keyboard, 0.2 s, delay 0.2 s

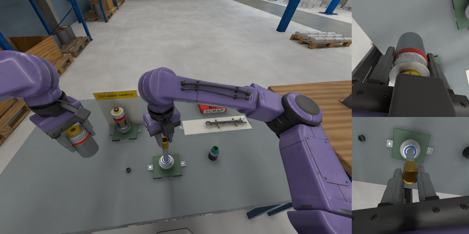R -38 393 275, 0 100 0, 88 0 47, 25. L -282 346 244, 0 100 0, 51 0 86, 55. Base. Head -7 46. Camera 593, 0 72 70, 100 0 0

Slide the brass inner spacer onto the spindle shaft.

R> d1 f31 x25 L> x10
